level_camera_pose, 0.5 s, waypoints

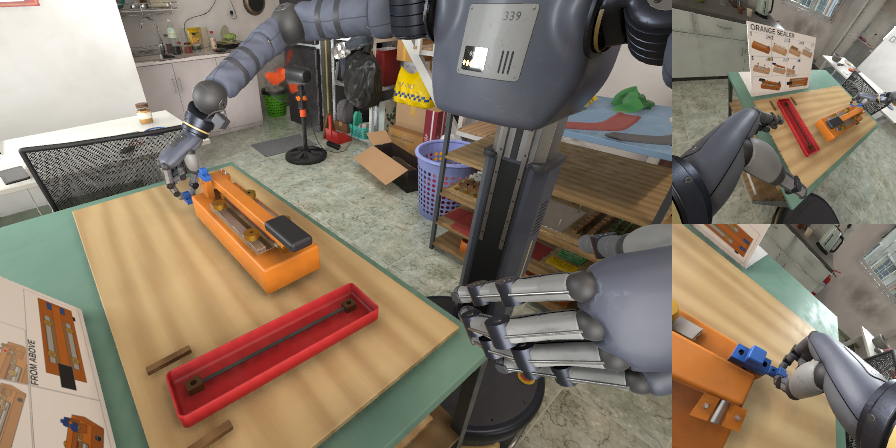R -359 380 743, 0 100 0, -81 0 -59, 1, tips 15 36 124, 16 60 125, 7 44 64, -10 42 57, -22 41 51. L 147 186 213, -19 57 80, 92 -18 34, 96, tips 15 12 123, 21 -106 124, 4 -106 125, -13 -107 122, -28 -104 102. Base. Camera 441, -2 54 84, 100 3 0
R410595436500600500419500441001t500500500i500500500m500500500r500500500l500500500 L537546303481557580592482534096t500500500i500500500m500500500r500500500l500500500 B500500500

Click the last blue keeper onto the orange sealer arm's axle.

R412588436500600500419500441000t501511496i502490497m500501499r499501500
